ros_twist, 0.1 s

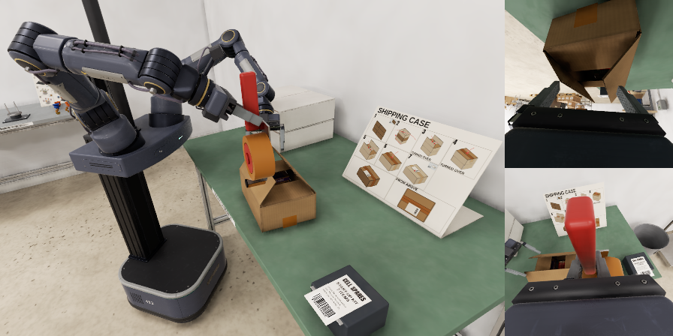R 673 -300 401, 66 48 -58, 59 -81 0, 22. L 586 -4 183, 20 -68 -71, 96 28 0, 110. Base. Camera 914 -899 621, -35 81 -48, 93 35 -9

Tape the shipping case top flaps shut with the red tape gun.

right_twist: {linear: {x: 0.138, y: 0.002, z: -0.206}, angular: {x: -0.02, y: -0.05, z: 0.03}}
right_gripper: {position: 0.000}
left_twist: {linear: {x: -0.015, y: -0.009, z: -0.124}, angular: {x: 0.00, y: 0.00, z: 0.00}}
left_gripper: {position: 0.110}
cmd_vel: {linear: {x: 0.000, y: 0.000}, angular: {z: 0.00}}
